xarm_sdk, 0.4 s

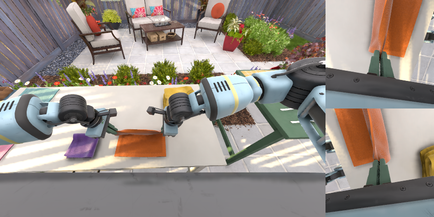R 408 -5 891, 12 25 -96, 99 0 13, 3. L 401 227 891, 12 -24 -96, -99 2 -13, 5. Base. Head 0 52. Camera 161 0 1362, 62 0 -78, 0 -100 0
right.set_servo_cartesian([407.6, -4.6, 890.8, 172.4, -14.1, 92.0])
right.set_gripper_position(25)
left.set_servo_cartesian([400.8, 226.6, 890.5, -172.2, -13.8, -92.8])
left.set_gripper_position(36)
base.move(0.0, 0.0, 0.0)
head.move(-0.1, 51.5)

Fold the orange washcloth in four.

right.set_servo_cartesian([368.8, -4.2, 863.6, 165.4, -13.9, 93.7])
right.set_gripper_position(28)
left.set_servo_cartesian([362.2, 226.5, 864.6, -165.2, -13.8, -94.5])
left.set_gripper_position(34)
head.move(0.1, 51.5)
